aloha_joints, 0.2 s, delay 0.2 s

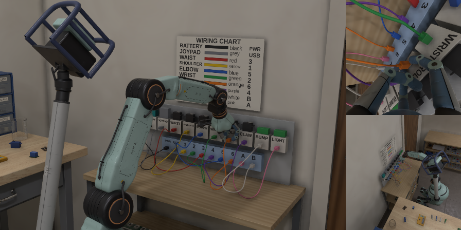R joints 15 8 82 15 44 -19, 624 -109 169, 55 0 -83, 83 -3 55, 34, tips 0 28 101, 20 11 146, -20 12 147. Torso joints 48. Base. Camera -942 -800 652, 83 51 -22, 53 -85 1
[0.254, 0.136, 1.436, 0.270, 0.776, -0.340, 0.24, 0.000, 0.028, 0.101, 0.020, 0.011, 0.146, -0.020, 0.012, 0.147, 0.048, 0.000, 0.000, 0.000]

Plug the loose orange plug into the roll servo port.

[0.278, 0.113, 1.472, 0.318, 0.799, -0.387, 0.24, 0.000, 0.028, 0.102, 0.020, 0.011, 0.146, -0.020, 0.012, 0.147, 0.048, 0.000, 0.000, 0.000]
